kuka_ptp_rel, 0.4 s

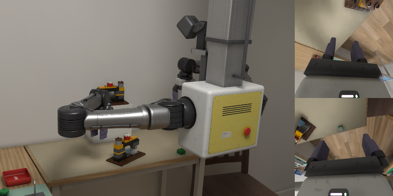R joints 105 36 -84 123 -72 95 -83, 388 -107 273, 0 0 -100, -14 -99 0, 94. L joints 85 83 -84 130 91 -91 -20, 363 383 152, 0 -1 -100, -92 -39 1, 43. Torso joints 423. Base. Camera -1098 1057 734, 82 -52 -24, -52 -85 5

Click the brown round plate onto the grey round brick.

L: PTP_REL {A1 -2.78, A2 8.72, A3 1.21, A4 -11.09, A5 -0.12, A6 1.59, A7 -19.84}
L: GRIP(84.7)
